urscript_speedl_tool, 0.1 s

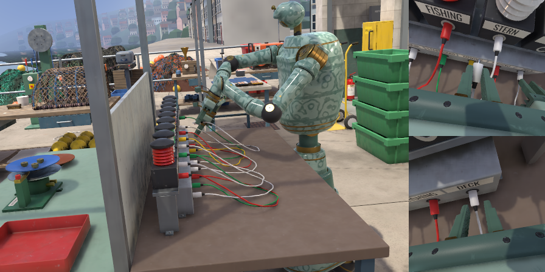R -80 513 2023, -57 82 -4, -5 1 100, 27. L -60 404 1842, -58 82 -2, -5 -2 100, 16. Base. Camera 593, -2 25 97, 100 7 0

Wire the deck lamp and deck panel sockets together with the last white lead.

speedl(in_tool([0.004, 0.082, -0.199, 0.00, 0.00, 0.00]), a=5) # right
rq_move(193) # right
speedl(in_tool([0.002, 0.004, -0.001, 0.00, 0.00, 0.00]), a=5) # left
rq_move(254) # left
set_base([0.000, 0.000, 0.00])
